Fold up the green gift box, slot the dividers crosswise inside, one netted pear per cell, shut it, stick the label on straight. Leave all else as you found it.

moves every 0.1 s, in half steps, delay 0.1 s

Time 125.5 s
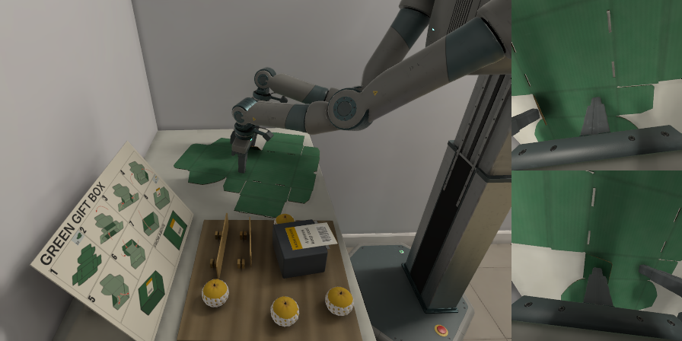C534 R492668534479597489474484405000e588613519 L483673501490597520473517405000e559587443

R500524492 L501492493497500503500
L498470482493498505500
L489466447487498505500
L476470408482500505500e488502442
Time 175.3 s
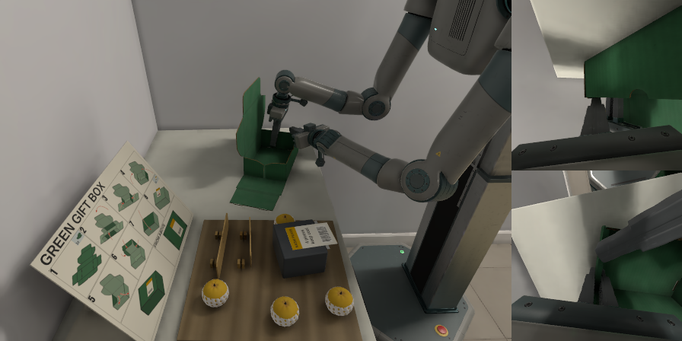C534 R515669545486599504470500404010e606621534 L532651541463527589410511459000e602619411

hold
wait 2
R494506503
R493506505
hold
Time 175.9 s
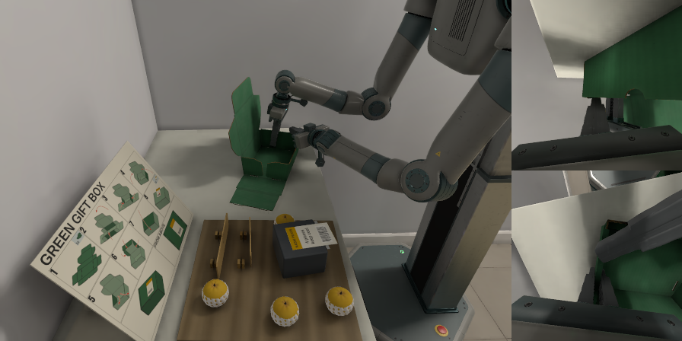C534 R515669545486599504470500404010e605621534 L532651541463527589410511459000e602619411

hold
hold
hold
hold
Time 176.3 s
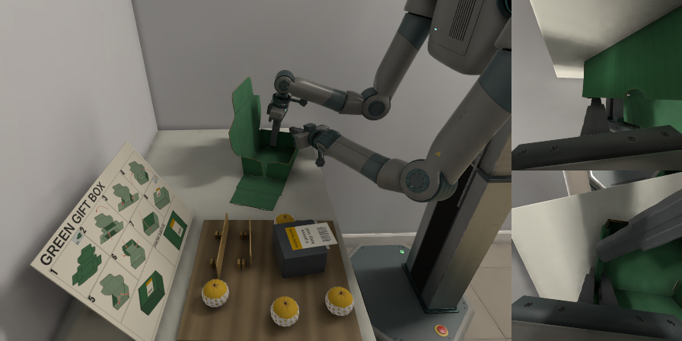C534 R515670546486599504470500404010e605621534 L532651541463527589410511459000e602619411

hold
hold
hold
hold
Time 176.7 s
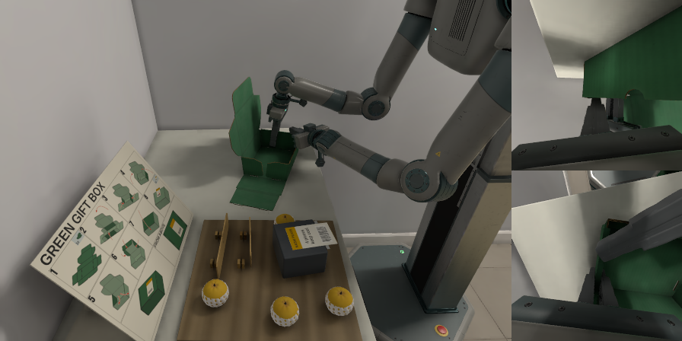C534 R515670546486599504470500404010e605621534 L532651541463527589410511459000e602619411

hold
hold
hold
hold
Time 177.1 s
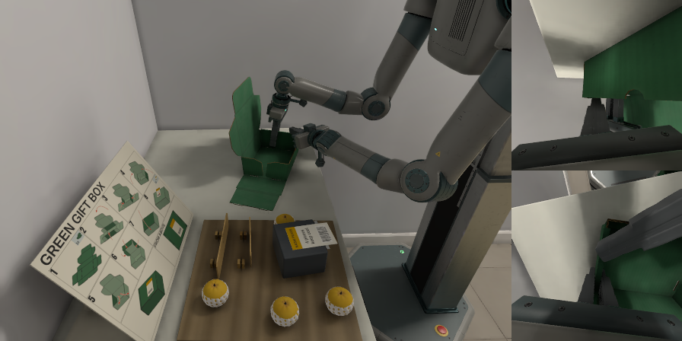C534 R515670546486599504470500404010e605621534 L532651541463527589410511459000e601619411

hold
hold
hold
hold
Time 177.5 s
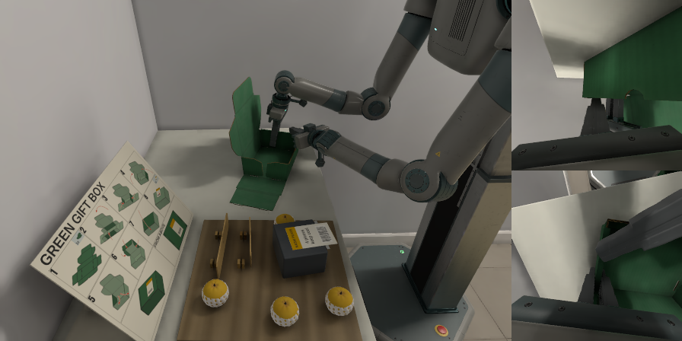C534 R515670546486599504470500404010e605621534 L532651541463527589410511459000e601619411

hold
hold
L501552490477498492500
L501536493474498493500
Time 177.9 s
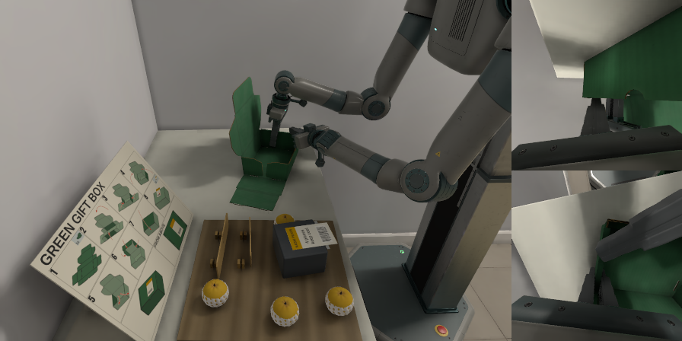C534 R515670546486599504470500404010e605621534 L532651541463528589410511459000e602619411

L503516497473498494500
L503496497473498497500
L501476493474500498500
R500500503 L500458489480500501500
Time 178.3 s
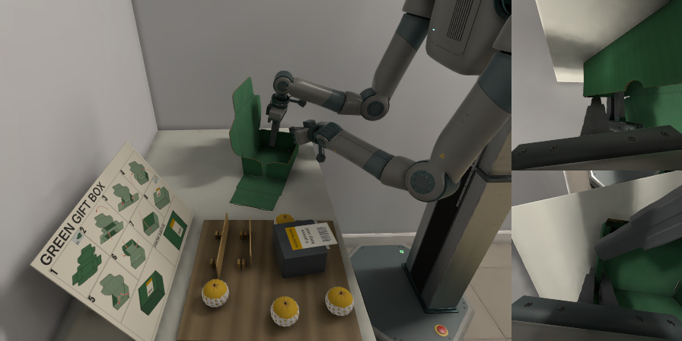C534 R514670546487599504470500404010e605622534 L532651541463539584410507457000e609622416

L500456492
L503472494494498500500
L504488496497498500500
hold
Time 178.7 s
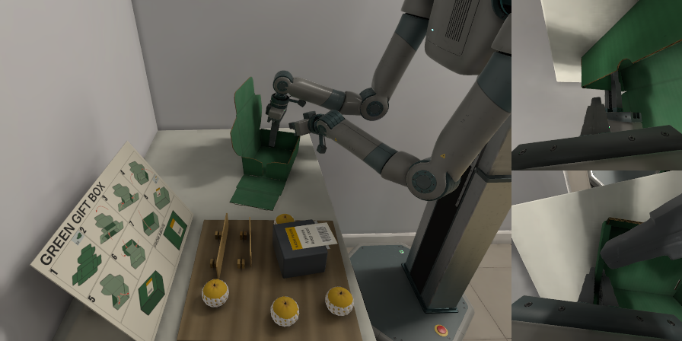C534 R514670546486599504470500404010e606622534 L532645540462543582410505456000e610622418

hold
hold
R501498499 L501498499
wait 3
L503500497
hold
R503498500500500500510
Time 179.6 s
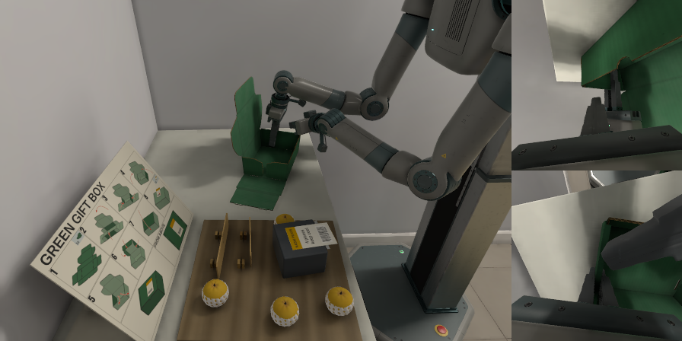C534 R514670546487599504470500405010e606621534 L532645540462543582410504456000e610622418

L501500499
hold
R501500499
R501496499
R501490499
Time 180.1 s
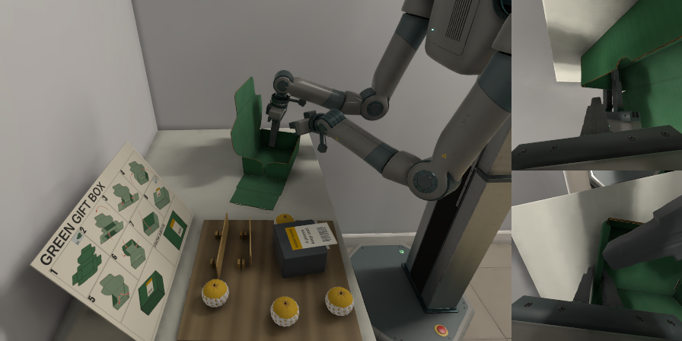C534 R514670546487599504470500405020e606621534 L532645540462543582410504456000e610622418

R501486499
hold
hold
hold
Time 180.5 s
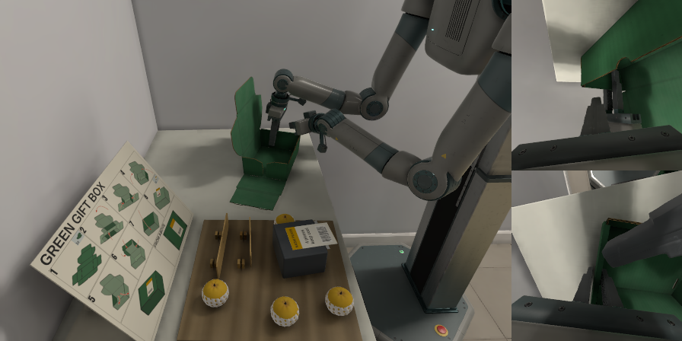C534 R514669546487599504470500405020e605621534 L532645540462543582410504456000e610622418

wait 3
R506494497
R508492497
hold
hold
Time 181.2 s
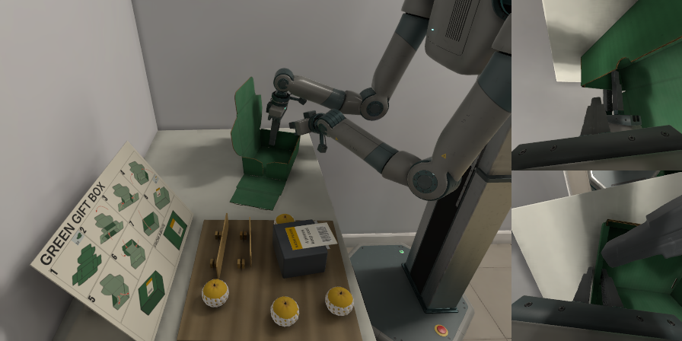C534 R514668546487599504470500405020e606621534 L532645540462543582410504456000e610622418

hold
hold
R501498499500500500488 L487498455491496492514
L471498411482490484500
L457498370472482471500
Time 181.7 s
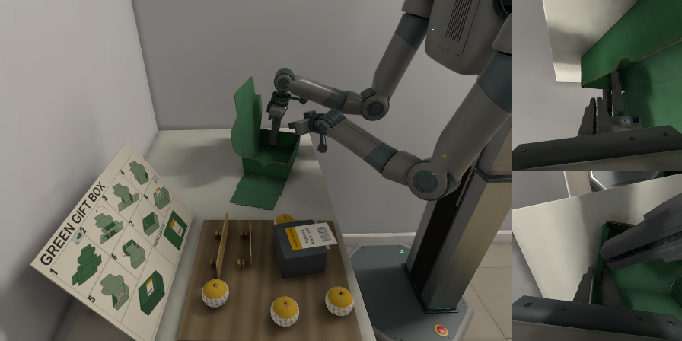C534 R515668546487599504470500404009e606621534 L531645537462545581411505455014e610622416

L452500355465476465500
R501498499 L450502351459472459500
R501500499 L450502351454470458500
R501502501 L451500349454470455500
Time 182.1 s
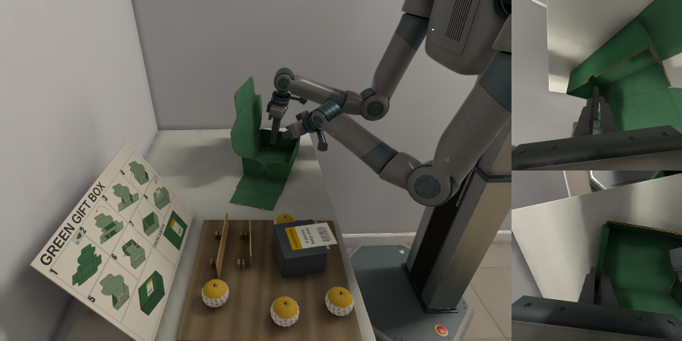C534 R515668546487599504470500405009e606621534 L523645515464566566419511443014e603620410

R503504500 L453498348454470455500
L453498345454470455500
L453500348453470457500
L452512355456470459500
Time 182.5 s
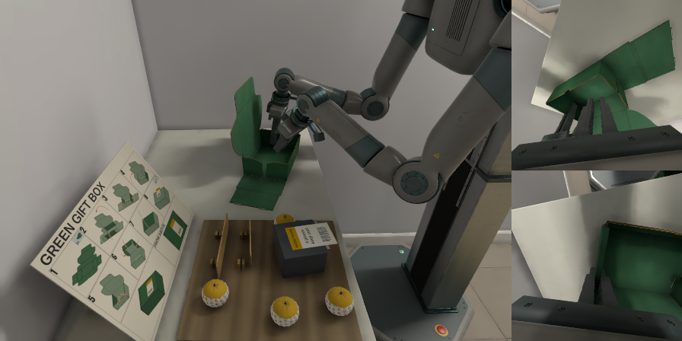C534 R515668546487599504470500405009e606621534 L515646491473587541432514428014e590614408

L448524365460470463500
L443546376466470469500
L439564386471468476500
L436576392472468480500
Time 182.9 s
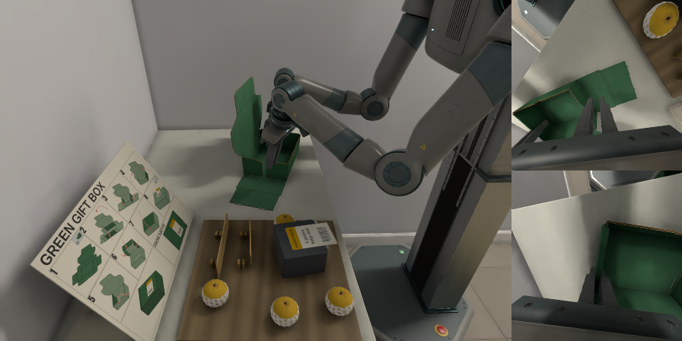C534 R515668546487599504470500405009e606621534 L506650470487597519448509415014e579607407

L436582395474468484500
L435584396474470484500
L438580402475472485500
L456556430483480489500
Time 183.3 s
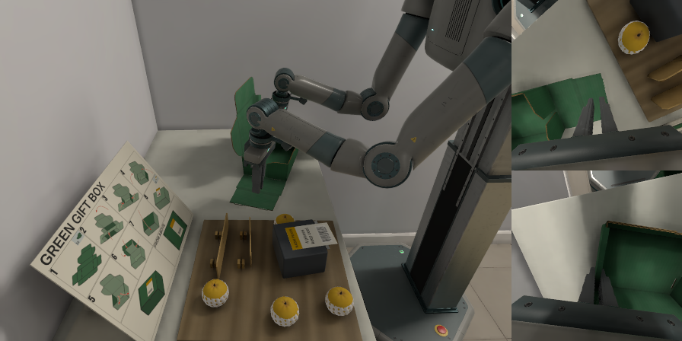C534 R515668546487599504470500405009e606621534 L495664453495600503464501407014e571602409

L477530460
L492510485
L498500496499498501500
hold
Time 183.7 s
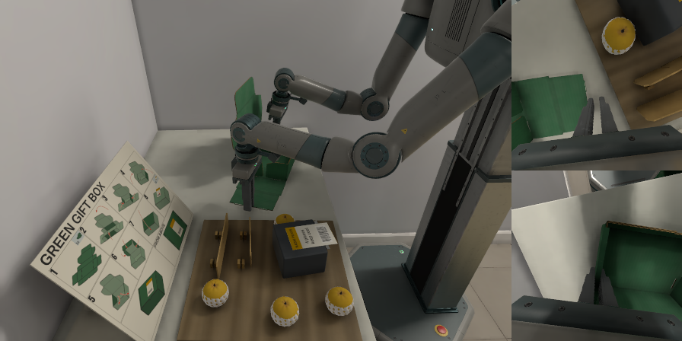C534 R515668546487599504470500405009e606621534 L491670446499600497470497405014e568599410

hold
R501506499 L500518503
R503508500 L499534507
L504536517
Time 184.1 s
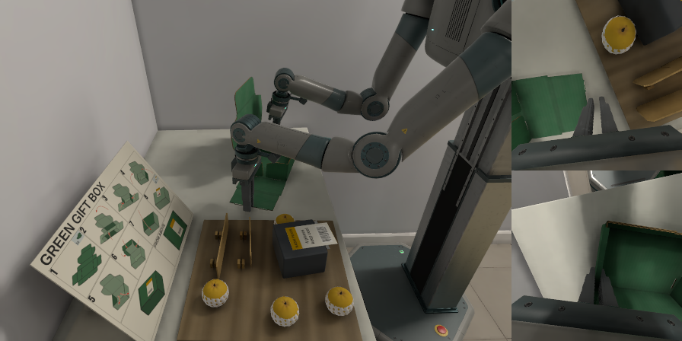C534 R515668546487599504470500405009e606621534 L491672446499600497471497405014e568599411

L507520525
L507500522
L506492520
R501510499 L506476517
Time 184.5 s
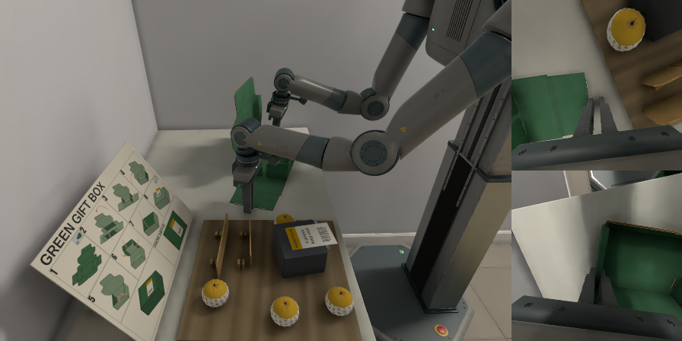C534 R515668546487599504470500405009e606621534 L491674448499600496471496404013e568600413

L508458521
L510436531
L515426546506500500500
L519428561507500498500
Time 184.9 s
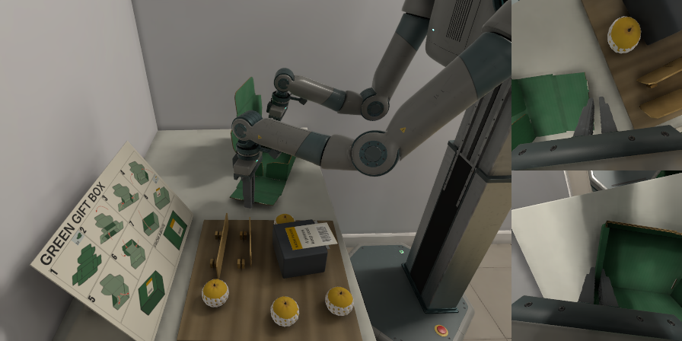C534 R515668546487599505470501405009e606621534 L492667449498600495471495405013e568599412

L523440576511500497500
L526472587521500495500
L526504584529500492500
L519522561
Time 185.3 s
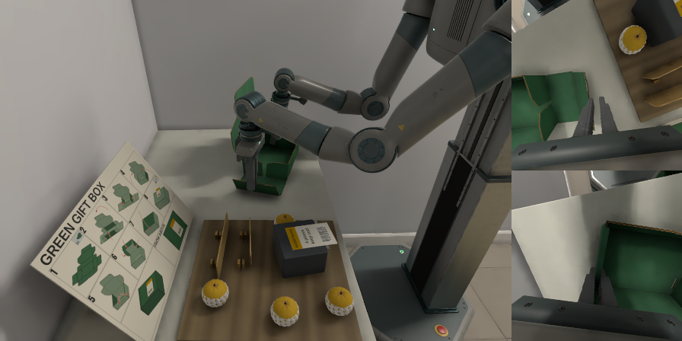C534 R515668546487599504470500405009e605621534 L495659461501600503471503404014e568600417

L510512531515500495500
hold
hold
hold
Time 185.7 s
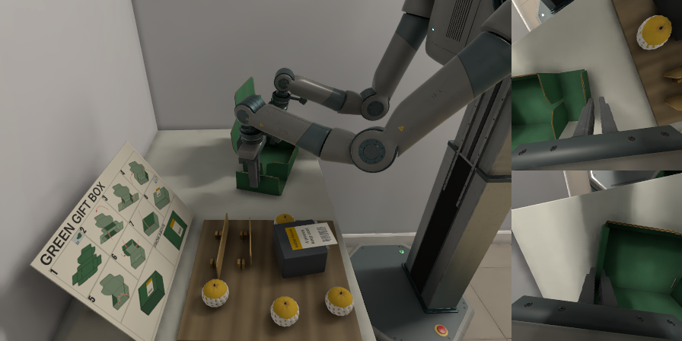C534 R515668546487599504470500404009e606621534 L496661465503599510471510405014e569600418

L505518513507500498500
L509538519510500498500
L506568511504500498500
L503586497496500502500
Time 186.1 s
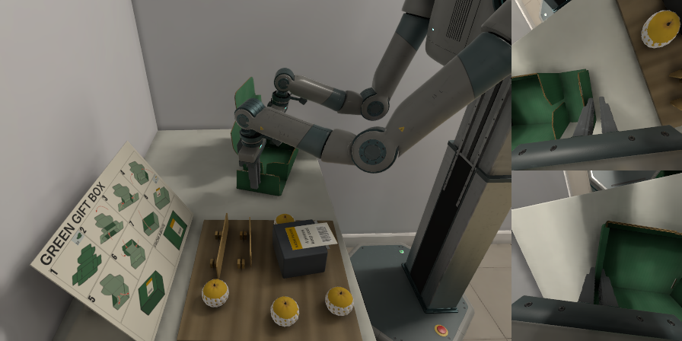C534 R515668546487599504470500404009e606621534 L497665467504599513471514405014e570601418

L501572496489500503500
L504540504487500505500
L505492515
L508454521
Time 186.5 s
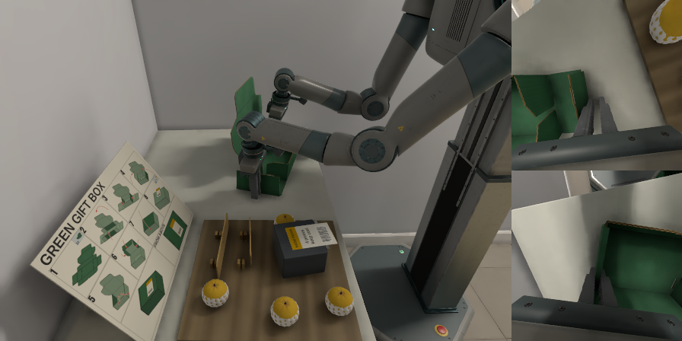C534 R515668546487599504470500404009e606621534 L497673466502600507471507405013e570602421

L511430535503500500500
L515418549508500497500
L518424560515502495500
L520438567522502493509
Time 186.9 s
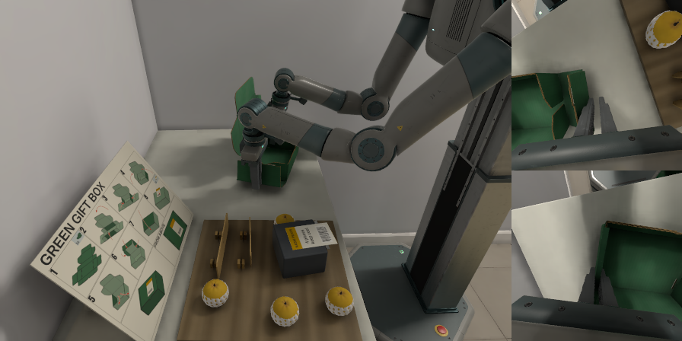C534 R515668546487599505470501404009e605621534 L498661470503600508471509405013e569601421

L520460564527500492500
L518478560528500493524
L515480549529500492500
L512476541529500492524
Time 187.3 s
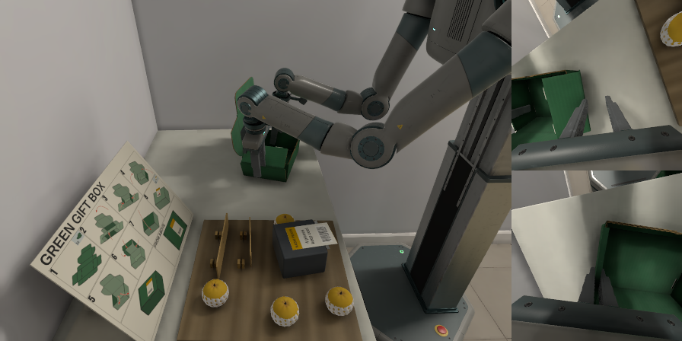C534 R515668546487599504470500404009e605621534 L501655479507597523471524407042e570601423

L514466543529500492500
L516460550527500492512
L519478556520500494500
L518504554510500498500
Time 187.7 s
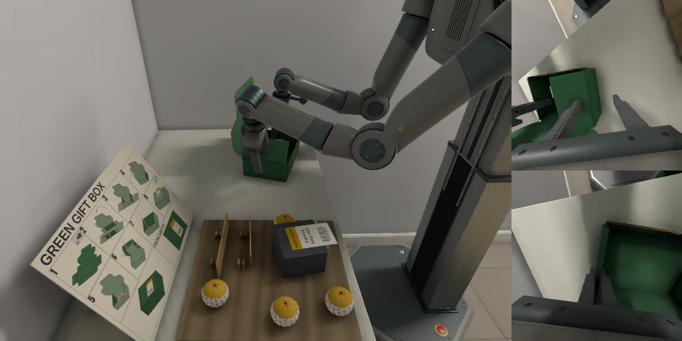C534 R515668546487599504470500404009e606621534 L503650486511592537473539412078e571602425

L516528550496500502500
L515536546483500506491
L513538539476500508500
L510536528469500510485
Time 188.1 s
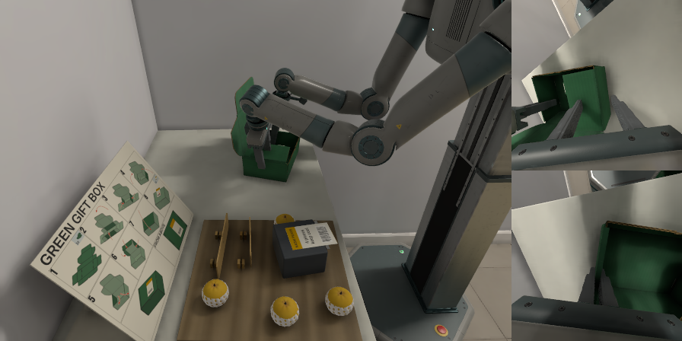C534 R515668546487599504470500404009e606621534 L505654493510594534472535411069e572602429

L505530515466500510500
L499524504462500511491
L496522499459500512500
L493526496461500513493
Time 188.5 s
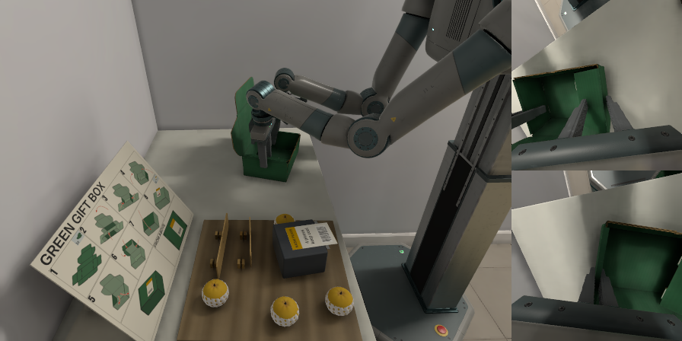C534 R515668546487599504470500404009e606621534 L506659496504599513471514405045e571600437

L487544496469500510495
L483560501483500506497
L484554494
L487534491499500501490
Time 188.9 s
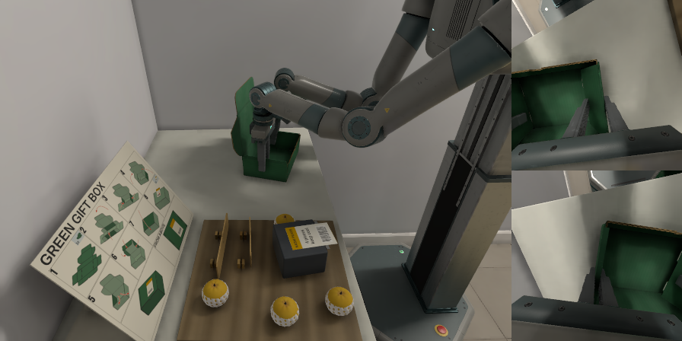C534 R515668546487599504470500404009e606621534 L503666495500600500471500404035e569597442

L491514483501500501493
L492514482500500500490
L492512482499500501490
L492512485499500501490
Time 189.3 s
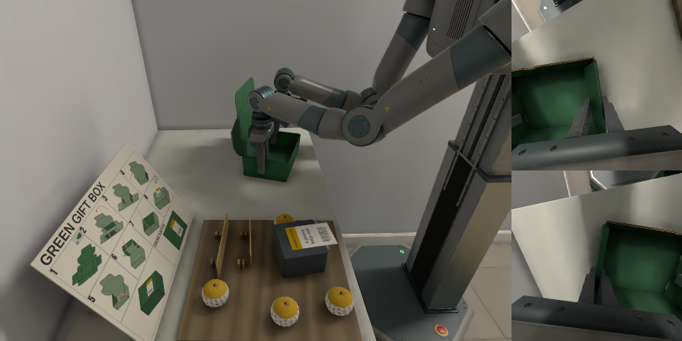C534 R515668546486599504470500404009e605621534 L503667494500600501471501404025e569597441

L494510486499500501490
L494510489499500501490
L495510490499500501490
L494510492499500501490
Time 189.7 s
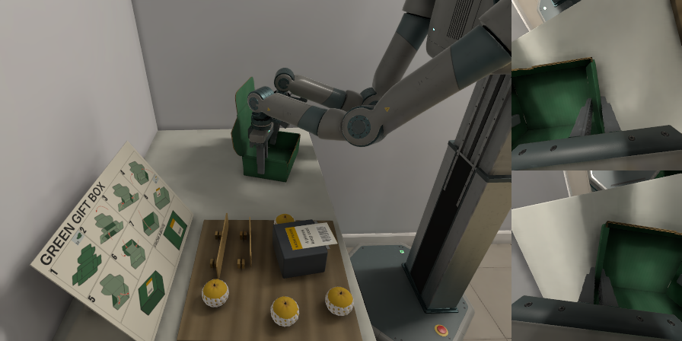C534 R515668546486599504470500404009e605621534 L502667493501600500471501404018e569597441

L495510493499500501491
L495508493
hold
hold
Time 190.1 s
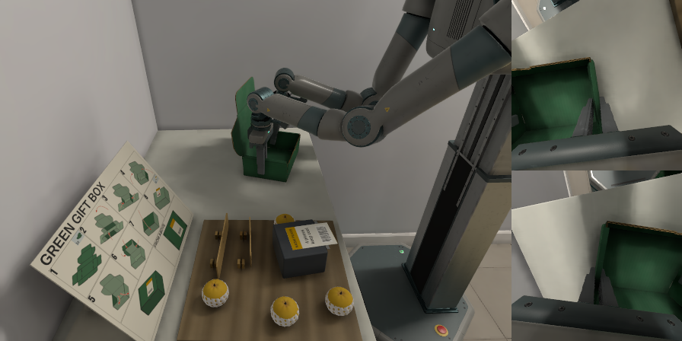C534 R515668546486599504470500404009e605621534 L502668493501600500471500404014e569597441

hold
L497506497500500503490
hold
L497504500499500501497
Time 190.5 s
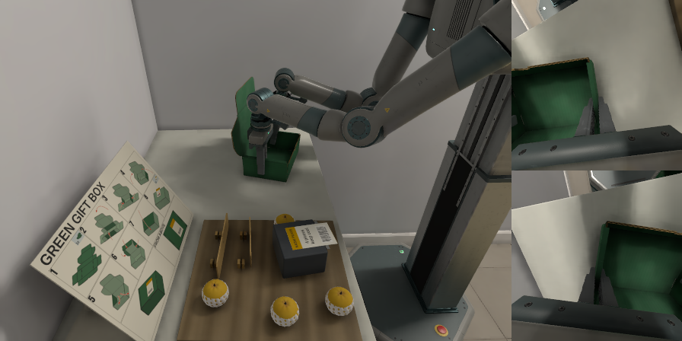C534 R515668546487599504470500404009e605621534 L502668492501600500471500404008e569597440

hold
hold
hold
hold
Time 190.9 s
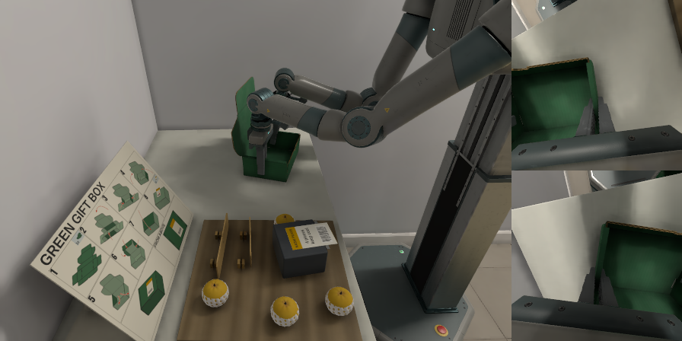C534 R515668546487599504470500404009e605621534 L502668492500600500471500404008e569597441

hold
hold
L499502501501500501500
hold
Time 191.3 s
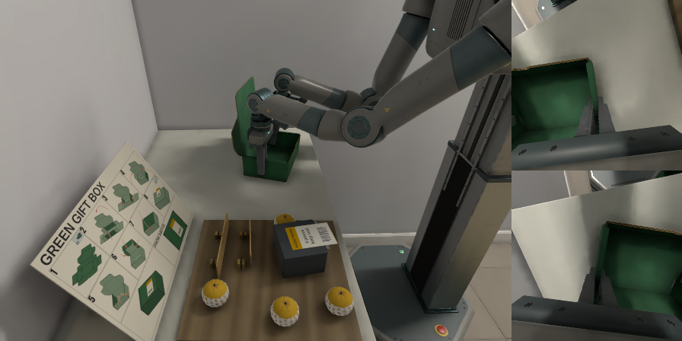C534 R515668546487599504470500404009e605621534 L502668492500600499471500404008e569597441

hold
R500500500
hold
hold
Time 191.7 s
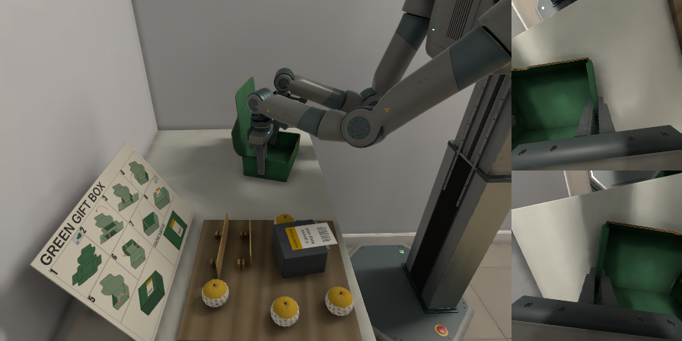C534 R515668546487599504470500404009e606621534 L502668492500600499471500404008e569597440

hold
R501498499
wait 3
R501498499500500500515
hold
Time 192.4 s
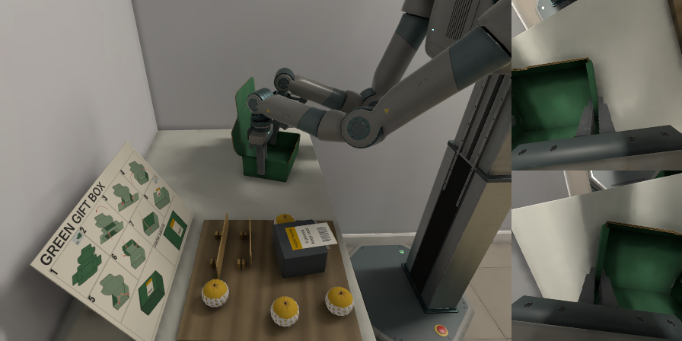C534 R515668546486599504471500404010e606621534 L502668492500600499471500404008e569597440

hold
R507478498503500508500
R515442495508500524500
R524408492511500538500
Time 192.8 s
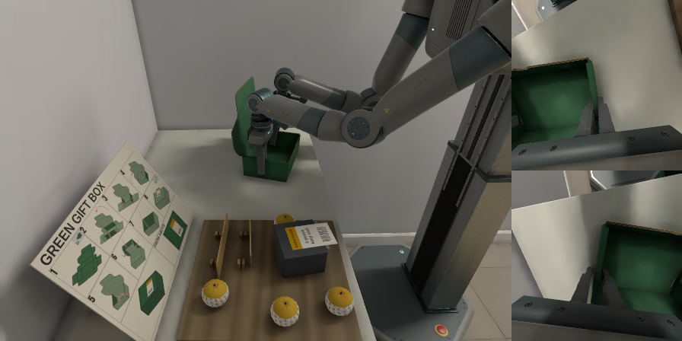C534 R515666546485599505471500404024e608622533 L502668492500600499471500404008e569598440

R529386489513500545500
R526396475512494546500
R519424450506484544500
R514456426502474540500
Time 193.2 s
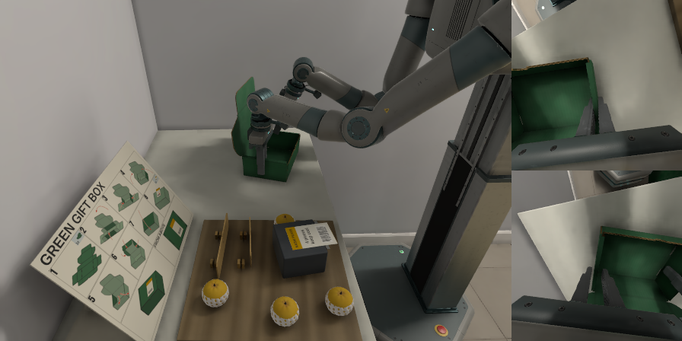C534 R518652544465593510471500404024e619624531 L502668492500600499471500404008e569597440

R510478409499468537500 L499502501
R509490402497464535500
R509494396497464535476
R506496394496464534500
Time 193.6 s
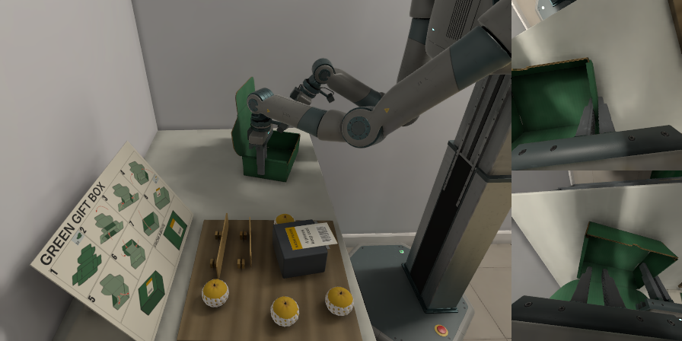C534 R520646530443582502489495401024e638626530 L502668492500600500471500404008e569597440

R501496387496464534500
R494496377496466531500
R485500366495468528500
R479502358497472527500
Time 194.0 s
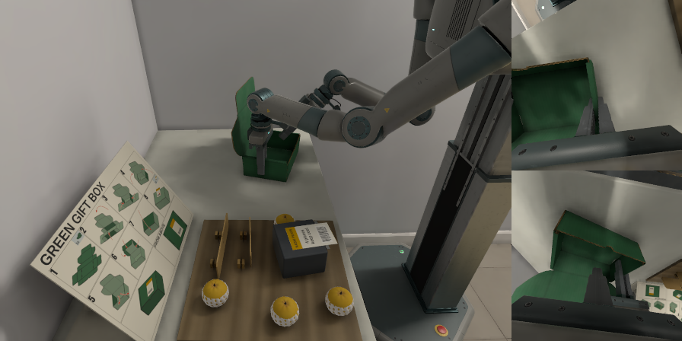C534 R520646511430571489509494401000e647625530 L502668492500600500471500404008e569597440

R473502352497474524500
R478502379498478520500
R487500423
hold
